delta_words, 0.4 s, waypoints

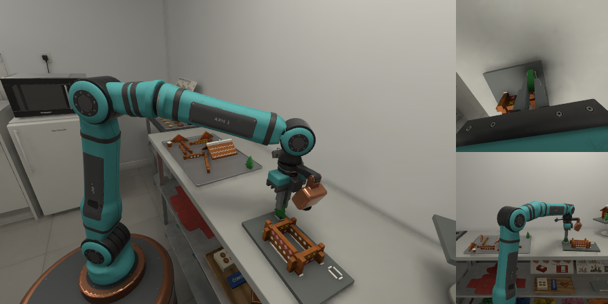R 187 405 506, 0 100 1, 89 0 46, 11. Camera 473, 2 42 91, 100 -5 0

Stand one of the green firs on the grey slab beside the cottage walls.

R down 6 close 11
